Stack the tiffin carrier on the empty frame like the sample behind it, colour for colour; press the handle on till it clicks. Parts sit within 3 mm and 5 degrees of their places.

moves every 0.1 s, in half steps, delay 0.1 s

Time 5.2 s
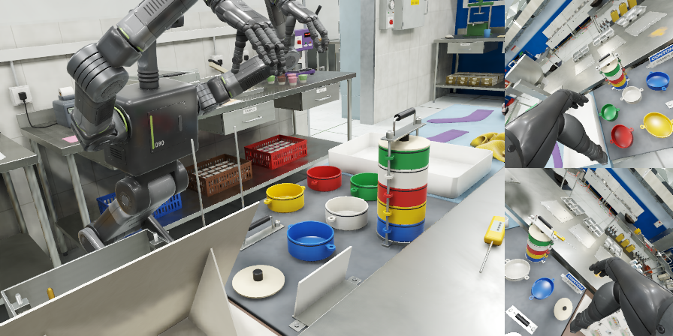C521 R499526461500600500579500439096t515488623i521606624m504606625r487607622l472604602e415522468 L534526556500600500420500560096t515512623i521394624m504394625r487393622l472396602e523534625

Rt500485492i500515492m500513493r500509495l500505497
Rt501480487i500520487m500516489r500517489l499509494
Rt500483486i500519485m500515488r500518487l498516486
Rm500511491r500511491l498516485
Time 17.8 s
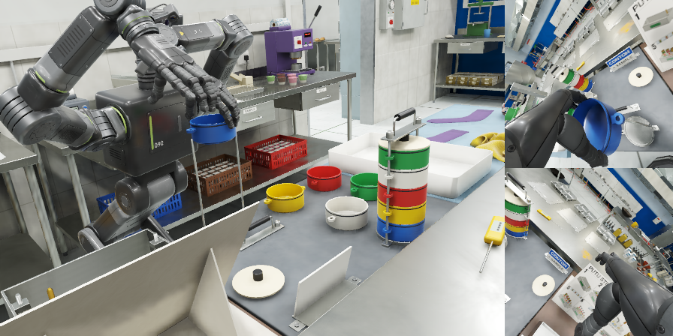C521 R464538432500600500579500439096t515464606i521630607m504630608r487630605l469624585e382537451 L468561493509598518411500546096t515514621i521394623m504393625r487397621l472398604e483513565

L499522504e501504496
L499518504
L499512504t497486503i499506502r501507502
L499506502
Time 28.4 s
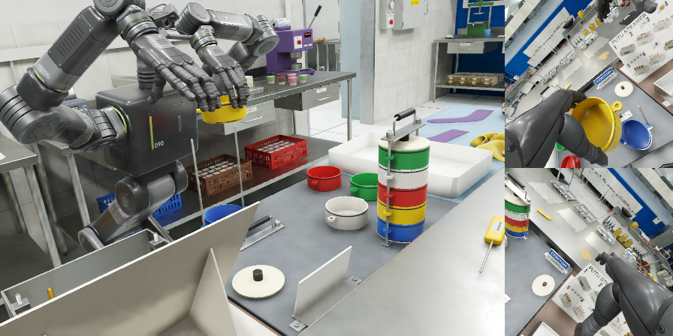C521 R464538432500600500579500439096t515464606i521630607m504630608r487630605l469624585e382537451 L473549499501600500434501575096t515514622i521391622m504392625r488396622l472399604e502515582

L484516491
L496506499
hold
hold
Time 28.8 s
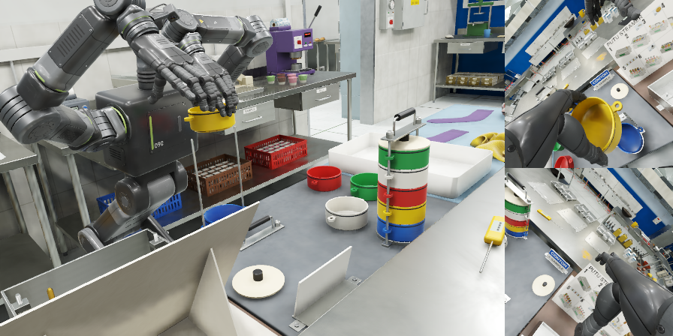C521 R464538432500600500579500439096t515464606i521630607m504630608r487630605l469624585e382537451 L468553495502600500433501574096t515514622i521391622m504392625r488396622l472399604e498515577

hold
L499518504502500501500
L499538504505498504500t498485503i498514504r501506501
L501548504
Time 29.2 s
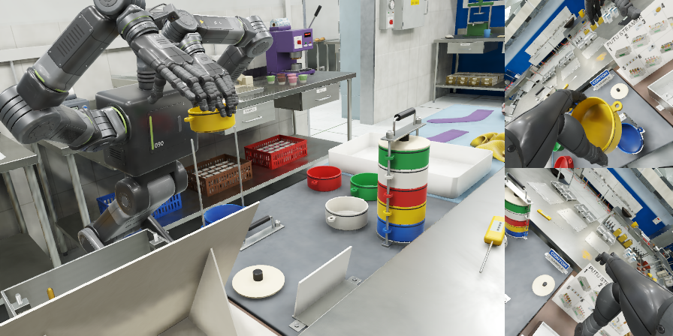C521 R464538432500600500579500439096t515464606i521630607m504630608r487630605l469624585e382537451 L468554495502600500433501574096t515514622i521391622m504392625r488396622l472399604e499516577

L499542502
L499532504
L499524504e501504496
L501520504
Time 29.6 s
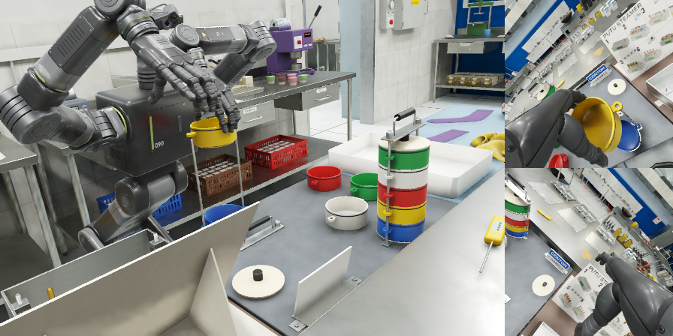C521 R464538432500600500579500439096t515464606i521630607m504630608r487630605l469624585e382537451 L468563495500600502432499573096t515515622i521392623m504393625r487397622l472399604e501519575

L499516504
L499510504
L499502502
hold
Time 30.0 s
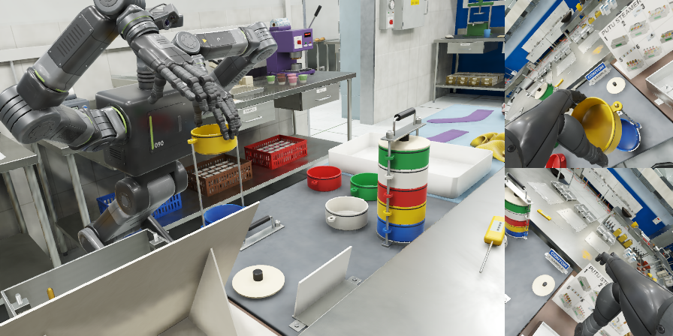C521 R464538432500600500579500439096t515464606i521630607m504630608r487630605l469624585e382537451 L468567495500600502432499573096t515515622i521392623m504393625r487397622l472399604e501520575

hold
hold
L499530504
L501564504
L501588502
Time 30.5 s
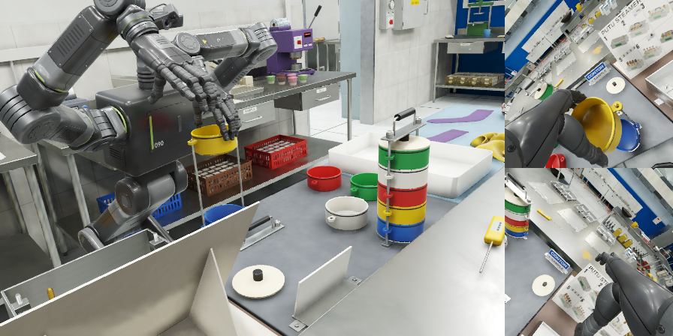C521 R464538432500600500579500439096t515464606i521630607m504630608r487630605l469624585e382537451 L468571495500600502432499573096t515515622i521392623m504393625r487397622l472399604e503522574

L501592502500500500500e512536480
L499594504t499485503m501510502e508534479
L499594504
L499594504500500500500
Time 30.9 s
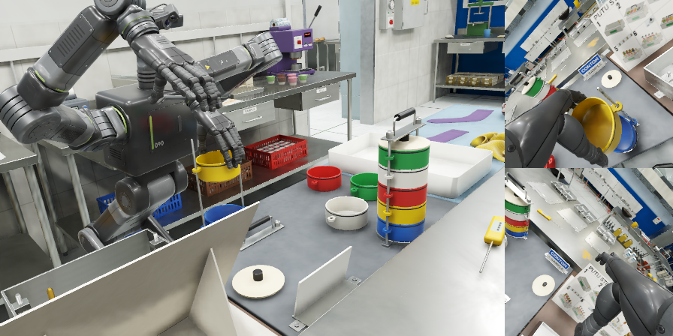C521 R464538432500600500579500439096t515464606i521630607m504630608r487630605l469624585e382537451 L468590495500600502432499573096t515515622i521392623m504393625r487397622l472399604e505530570

L501592502
L499584502
L499570502e501536482
L499548504e497518487
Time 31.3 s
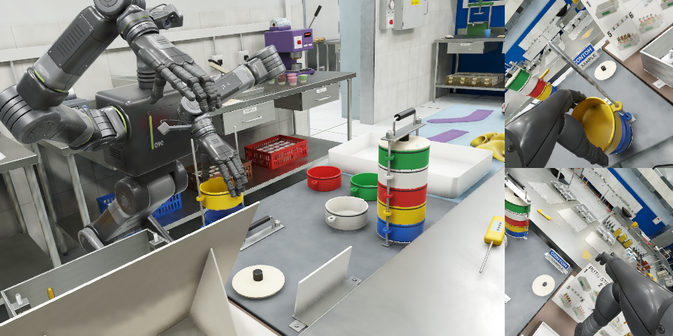C521 R464538432500600500579500439096t515464606i521630607m504630608r487630605l469624585e382537451 L468608495500600502432498573096t516515622i521392623m504393625r487397622l472399604e506539566

L499530504e498514491
L499512504
hold
hold
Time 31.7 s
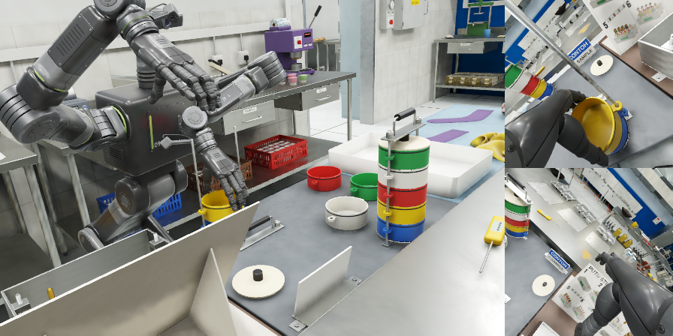C521 R464538432500600500579500439096t515464606i521630607m504630608r487630605l469624585e382536451 L468614495500600502432498574096t516515622i521392623m504393625r487397622l472399604e506540565

Lt497485503
hold
Lt498493502i499507502m500505501r501503501
Lt501500500i500500501m500500501r500500501
L499494502t500501500i500499499m500499499r500499500l500499500
L499492502i500498499m500498499r500498500l500498499
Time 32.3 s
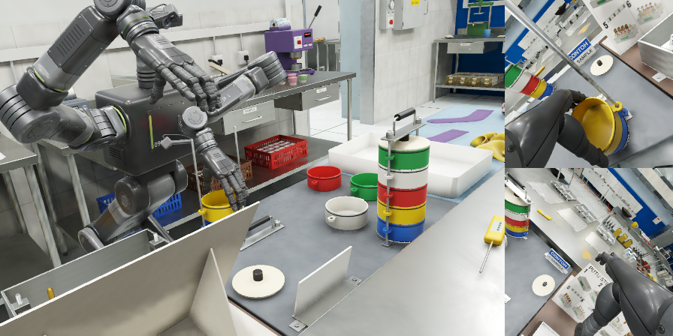C521 R464538432500600500579500439096t515464606i521630607m504630608r487630605l469624585e382537451 L468614495500600502432498573096t516517621i521390622m504392626r487396622l472399604e506541565

L499474502t500501500i500498499m500498498r500497500l500498499
L501442504i500497498m500497498r500497499l500497498
L501410504t500506497i500492495m500492495r500491495l500492495
L501392504t500510494i500487491m500488492r500486491l500487491e491446525
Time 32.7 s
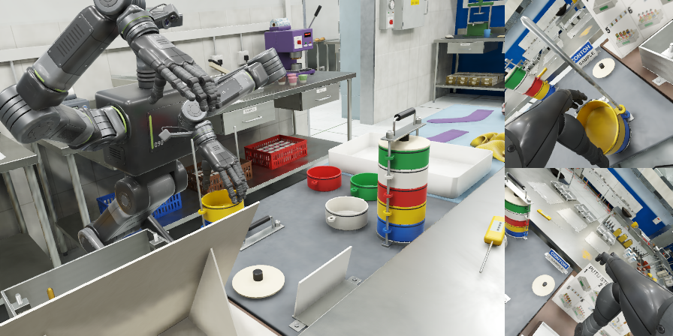C521 R464538432500600500579500439096t515464606i521630607m504630608r487630605l469624585e382537451 L468606495500600502432499573096t516518621i521388621m504389623r487393621l472397603e506538566

L505384505t499509494i500491493m500492494e490444528
L511382513t497504496i500497497m500497497e492446535
L529398529500498500500t500500499i500502501l499496496
L555420549500496500500i500503503
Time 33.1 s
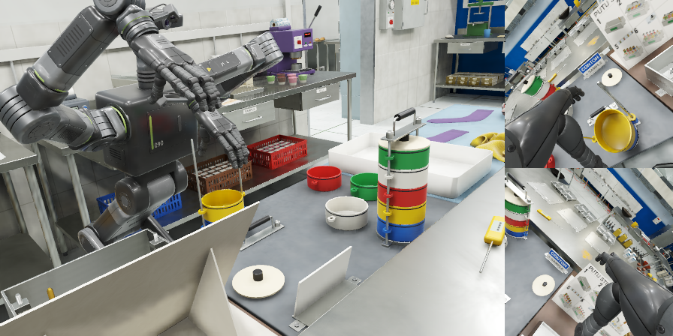C521 R464538432500600500579500439096t515464606i521630607m504630608r487630605l469624585e382537451 L470584496500600502432499573096t514527615i521378613m504380617r487380613l472386595e505527572

L575452565500494500500i500502502
L585482574500494500500
L589504577500494500500e550516595
L591514577500494500500e545522598
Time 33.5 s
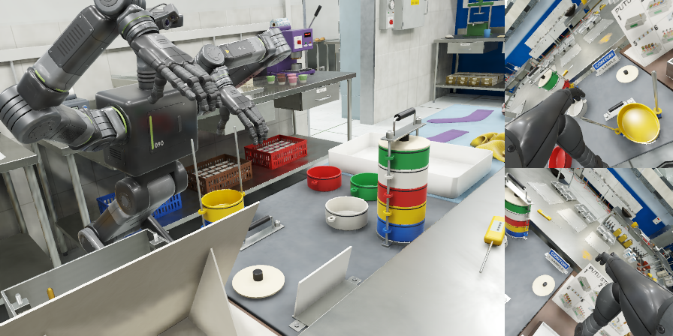C521 R464538432500600500580500439096t515464606i521630607m504630608r487630605l469624585e382537451 L485576509500600502429499571096t515526615i521380616m504380617r487379613l472386595e513525588

L589516577498494499500e540526602
L589518577498494499500
L589516577500494500500
L591516577500494500500
